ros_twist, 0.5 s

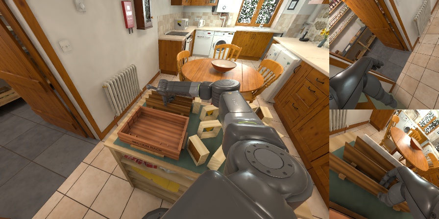R 553 -488 88, 0 0 -100, 51 -86 0, 18, tips 15 30 125, 24 63 125, 6 63 125, -10 40 66, -21 39 60. L 459 428 531, 0 0 -100, -100 0 0, 96, tips 15 12 123, 21 -106 124, 4 -106 125, -13 -107 122, -28 -104 102. Base. Head -40 41. Camera 58 -54 615, 57 -48 -66, -64 -77 0

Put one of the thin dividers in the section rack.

right_twist: {linear: {x: 0.000, y: 0.000, z: 0.000}, angular: {x: 0.00, y: 0.00, z: 0.00}}
right_gripper: {position: 0.003}
right_thumb: {thumb_x: 0.000, thumb_y: 0.016, thumb_z: -0.001}
right_index: {index_x: 0.000, index_y: -0.013, index_z: 0.000}
right_middle: {middle_x: 0.000, middle_y: -0.014, middle_z: 0.000}
right_ring: {ring_x: 0.000, ring_y: 0.000, ring_z: 0.000}
right_little: {little_x: 0.000, little_y: 0.000, little_z: 0.000}
left_twist: {linear: {x: 0.000, y: 0.000, z: 0.000}, angular: {x: 0.00, y: 0.00, z: 0.00}}
left_gripper: {position: 0.096}
left_thumb: {thumb_x: 0.000, thumb_y: 0.000, thumb_z: 0.000}
left_index: {index_x: 0.000, index_y: 0.000, index_z: 0.000}
left_middle: {middle_x: 0.000, middle_y: 0.000, middle_z: 0.000}
left_ring: {ring_x: 0.000, ring_y: 0.000, ring_z: 0.000}
left_little: {little_x: 0.000, little_y: 0.000, little_z: 0.000}
cmd_vel: {linear: {x: 0.000, y: 0.000}, angular: {z: 0.000}}
head: {pan: 0.00, tilt: 0.00}
